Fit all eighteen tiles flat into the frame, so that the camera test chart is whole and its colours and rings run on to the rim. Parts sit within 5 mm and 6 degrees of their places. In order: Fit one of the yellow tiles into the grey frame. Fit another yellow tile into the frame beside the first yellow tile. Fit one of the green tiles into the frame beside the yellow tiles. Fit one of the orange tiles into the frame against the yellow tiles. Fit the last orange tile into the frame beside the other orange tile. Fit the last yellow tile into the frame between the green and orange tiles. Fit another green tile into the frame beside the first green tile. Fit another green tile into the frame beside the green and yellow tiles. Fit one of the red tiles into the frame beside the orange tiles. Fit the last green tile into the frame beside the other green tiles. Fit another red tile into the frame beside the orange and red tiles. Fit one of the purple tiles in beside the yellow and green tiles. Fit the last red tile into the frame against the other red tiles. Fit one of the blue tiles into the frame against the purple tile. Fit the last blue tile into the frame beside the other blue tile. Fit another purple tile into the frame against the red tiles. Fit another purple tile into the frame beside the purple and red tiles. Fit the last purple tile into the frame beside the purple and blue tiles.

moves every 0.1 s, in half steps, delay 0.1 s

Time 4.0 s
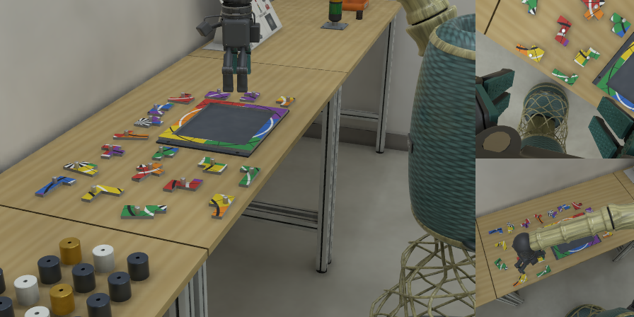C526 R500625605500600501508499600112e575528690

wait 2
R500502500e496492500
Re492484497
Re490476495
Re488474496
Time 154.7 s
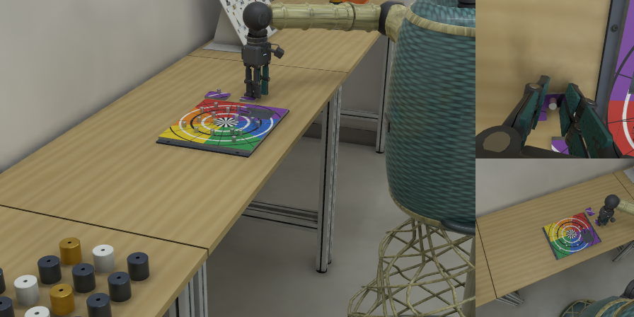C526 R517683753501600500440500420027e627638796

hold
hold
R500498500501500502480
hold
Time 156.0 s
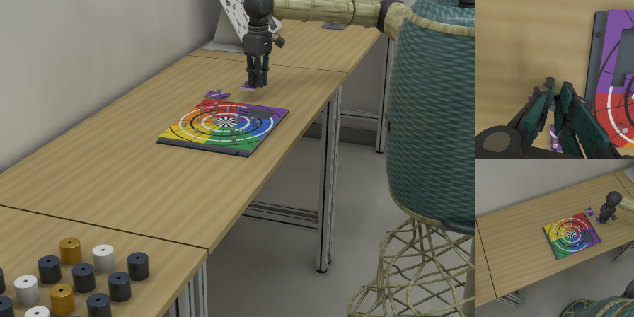C526 R517674751500600500439500420011e626636796

R497492412500506500500
R498498397500506500500
R498500391499506498500
R497500399497506499500
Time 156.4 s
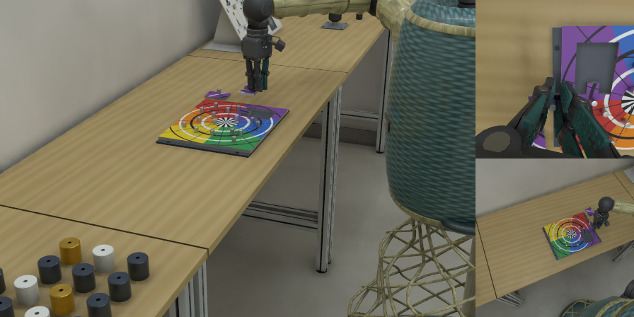C526 R516671731500600501436501423011e617622797

R497500412498506501500
R499508437498506501500
R500518458
R499528477
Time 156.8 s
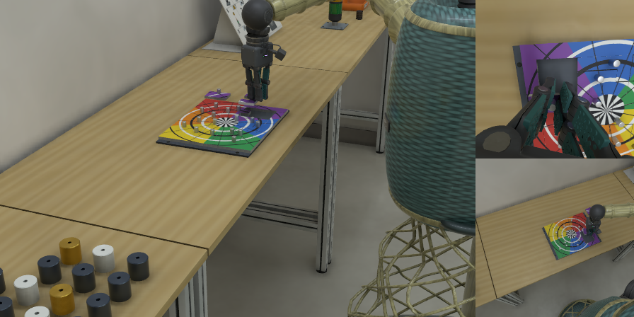C526 R515672716500600501433501425011e605605794

R499532490
R501524496
R502514499
hold
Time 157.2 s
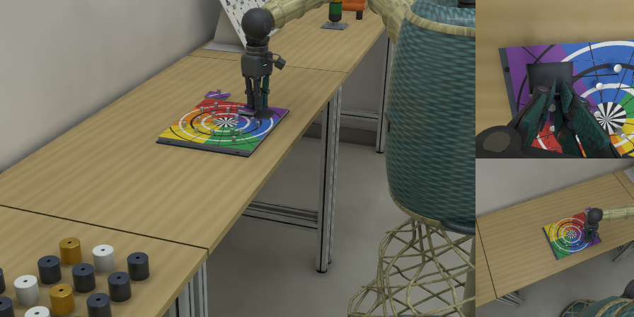C526 R515678713500600500433500426011e602604794

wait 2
R499500498
R498502501500502500500
R498506501
R500508500
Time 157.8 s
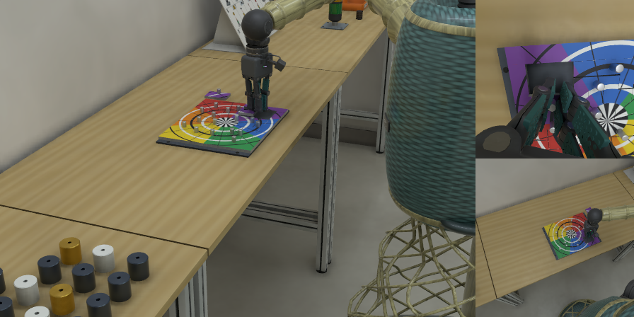C526 R515679713500600500433500426011e602604794

R500510500
R500510500
R499508498500498500500
hold
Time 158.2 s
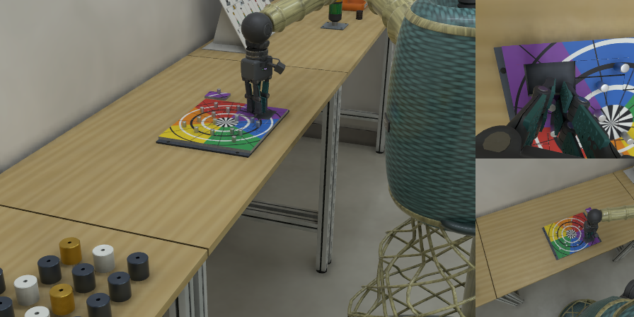C526 R515681713500600500432500426011e601604794

hold
hold
R500500500500500500510
R500500500500500500507
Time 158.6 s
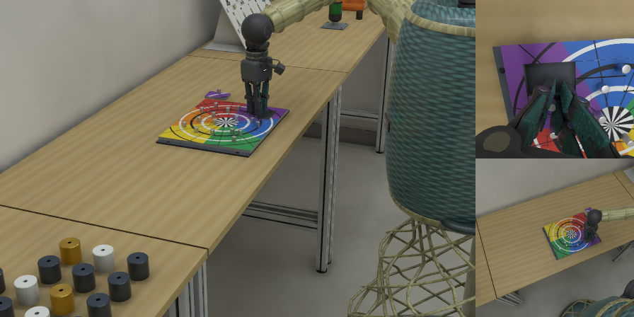C526 R515682713500600500433500426011e601604794

hold
hold
hold
hold
R499472498
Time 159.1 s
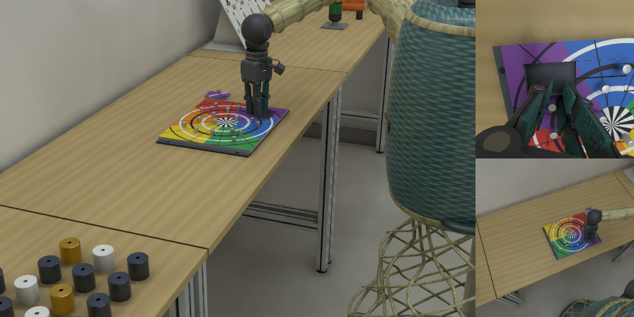C526 R515682713500600500433500426018e601604794

R498448501500500500509
R492452513
R483472531
R468490555500498500500
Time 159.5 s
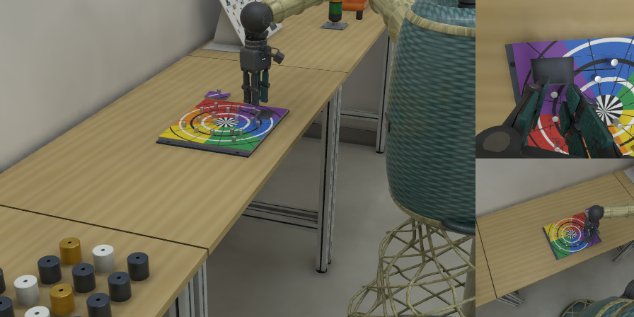C526 R513673715500600500433500426027e603604794

R456498576
R450500589
R447500597503498501500
R445500599503496501500
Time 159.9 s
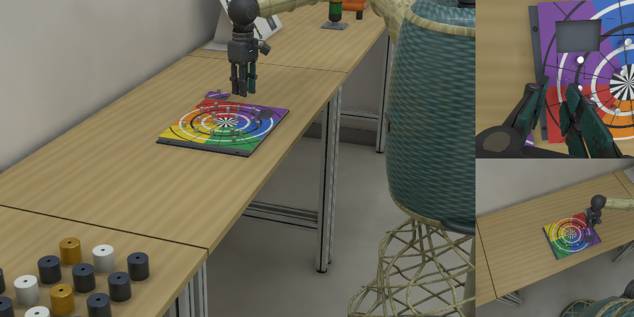C526 R505673730500600499434500425027e606607795

R445498597
R450498587501498502500
R458500574
R470508555503498501500
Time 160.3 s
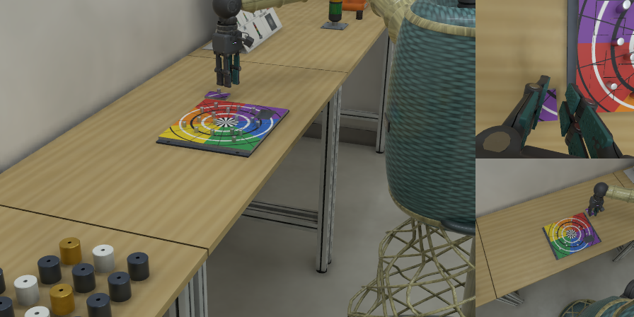C526 R493673752500600499435499424027e606607795

R480514534
R489518517
R496518508
R499510503
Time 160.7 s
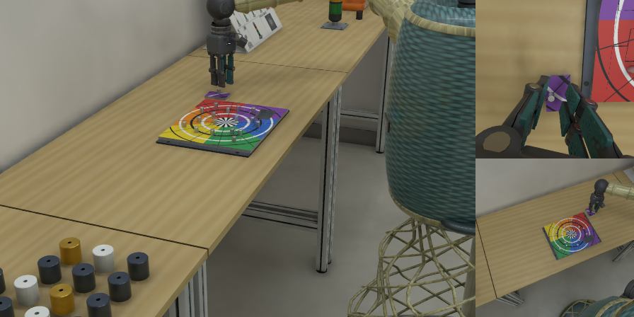C526 R489676759500600499436500423027e604606794

hold
hold
hold
hold
R501512497
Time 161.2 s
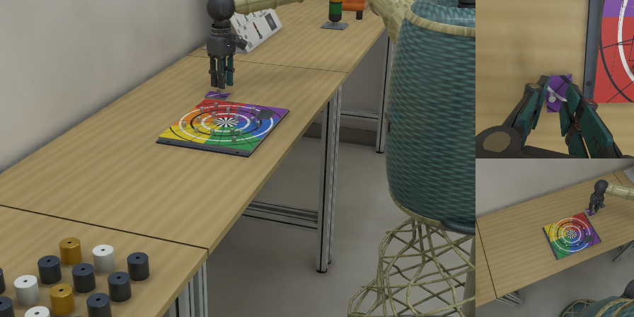C526 R489677760500600500436500423027e603606794

R502522499
R502528499
R502524499
R501516497
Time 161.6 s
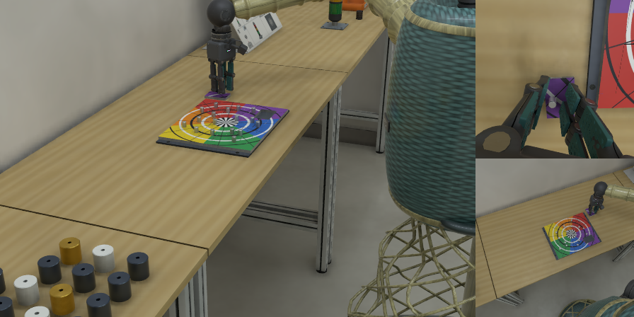C526 R489682760500600500436500423027e603606794

R501506497
hold
R499498498500500500480
hold
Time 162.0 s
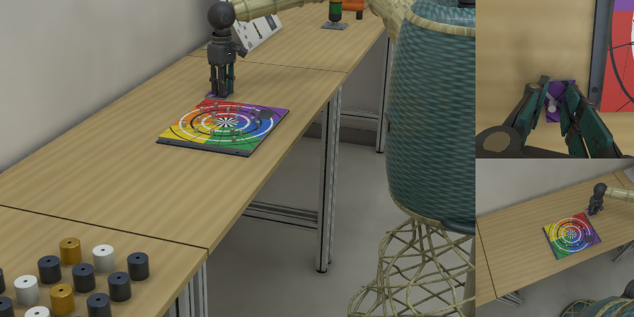C526 R489683760500600500436500423027e603607794

hold
hold
hold
hold
R502466499e507504502
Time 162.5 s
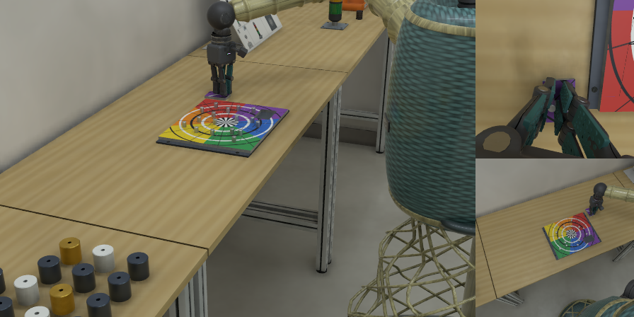C526 R489683760500600500436500423011e603607794

R503434497500502500500e511502502
R509436484500512500500
R517460469502524499500
R529482448502544499500
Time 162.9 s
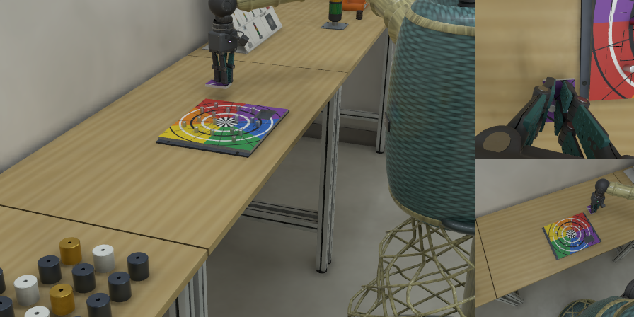C526 R490673759500600500433499426011e605607795

R541494429499562498500
R550498419497570499500
R553498414497574499500
R554500412499578498500
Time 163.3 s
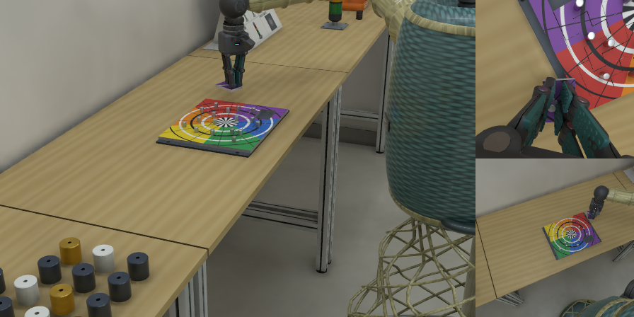C526 R500671743499600500406499466011e608608795

R554500412499578496500
R554500412499576496500
R552500412497576499500e490490497
R550500417497572499500e488488496
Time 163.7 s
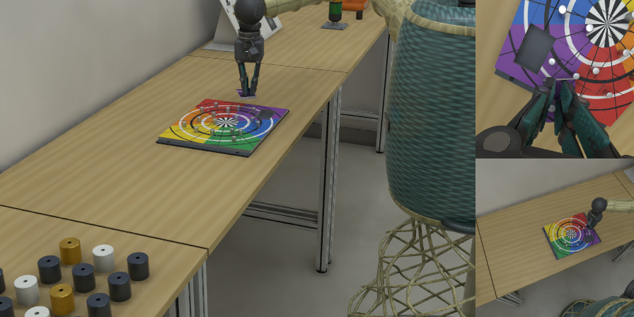C526 R511671724500600501403500523011e608607795

R545500427499564498500e484482495
R534506446499548498500e483482493
R524514460497534499500
R513524476497520499500
